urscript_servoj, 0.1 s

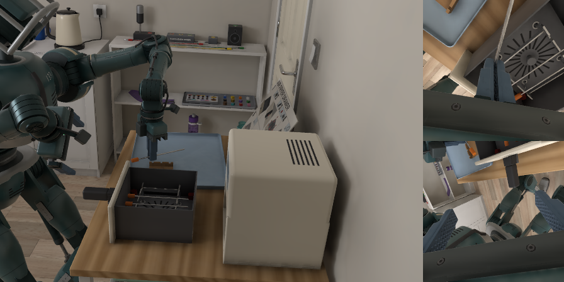R joints 92 59 -67 100 -47 87 -149, 409 -171 1079, -14 70 -70, 27 -66 -71, 110. L joints 110 31 -106 100 107 -83 -58, 450 110 938, -1 0 -100, 84 -55 -1, 2. Torso joints 313. Base. Camera 1090 -911 1587, -36 82 -44, 90 43 5
servoj([1.6022, 1.0370, -1.1693, 1.7532, -0.8118, 1.5196, -2.6037]) # right
rq_move(0) # right
servoj([1.9282, 0.5436, -1.8434, 1.7463, 1.8633, -1.4447, -1.0101]) # left
rq_move(249) # left
set_torso([0.313])
set_base([0.000, 0.000, 0.0000])

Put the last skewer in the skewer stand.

servoj([1.8660, 0.4637, -1.8083, 1.6513, 1.8318, -1.4461, -1.2895]) # left
rq_move(254) # left
set_base([0.000, 0.000, -0.0001])
